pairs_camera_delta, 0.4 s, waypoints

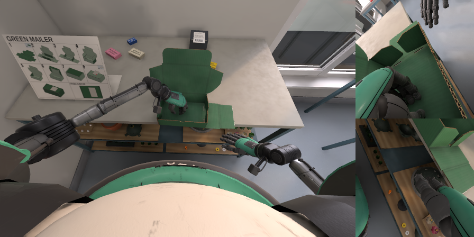R 272 171 613, 6 63 78, -51 -65 56, 30, tips 55 104 74, 26 143 97, 5 153 102, -17 145 97, -40 123 85. L -2 -32 682, -4 47 88, -100 5 -7, 16, tips 15 -31 125, 21 -62 125, 4 -62 125, -12 -62 121, -27 -65 109. Base. Head 2 60. Camera 1385, 0 -47 -88

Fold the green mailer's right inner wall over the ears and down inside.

R: position x=-3 y=-39 z=+17 rotation rx=+7.4 ry=-8.7 rz=-4.6 grip=-1 thumb thumb_x=+0 thumb_y=+0 thumb_z=+0 index index_x=+0 index_y=+0 index_z=-1 middle middle_x=+0 middle_y=+0 middle_z=-1 ring ring_x=+0 ring_y=+0 ring_z=+0 little little_x=+0 little_y=+0 little_z=+0 | L: position x=-3 y=+12 z=+12 rotation rx=-0.5 ry=-1.2 rz=+0.9 grip=+9 thumb thumb_x=+0 thumb_y=+0 thumb_z=+0 index index_x=+2 index_y=-19 index_z=+3 middle middle_x=+0 middle_y=+0 middle_z=+0 ring ring_x=+0 ring_y=+0 ring_z=+0 little little_x=+0 little_y=+0 little_z=+0 | base forward=+0 left=+0 turn_left=+0.0 | head pan=+0.0 tilt=-0.1
